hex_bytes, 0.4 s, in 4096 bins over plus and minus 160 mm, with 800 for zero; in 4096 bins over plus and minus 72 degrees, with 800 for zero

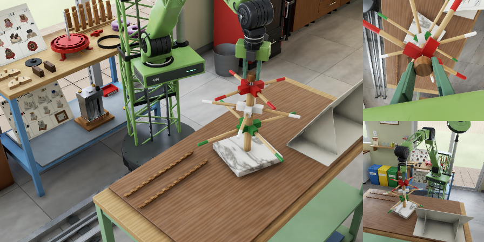R 218 789 1352, 0 100 1, 94 0 -34, 34. Base. Camera 1972, -2 58 81, 100 4 0

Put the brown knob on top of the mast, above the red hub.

7FE80387D800800800FEE800800800
